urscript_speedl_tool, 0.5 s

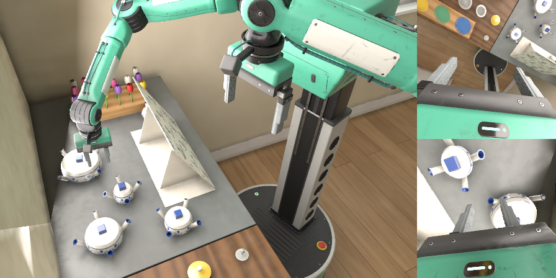R -355 937 875, 1 100 -1, -95 0 -32, 51. L 92 442 546, -1 100 0, -68 -1 73, 110. Base. Camera 1862, 1 69 73, 100 -2 0

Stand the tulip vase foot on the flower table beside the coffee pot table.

speedl(in_tool([-0.160, 0.114, 0.020, 0.00, -0.01, 0.17]), a=5) # right
rq_move(138) # right
speedl(in_tool([0.000, 0.000, 0.000, 0.00, 0.00, 0.00]), a=5) # left
rq_move(0) # left
set_base([0.000, 0.000, 0.000])
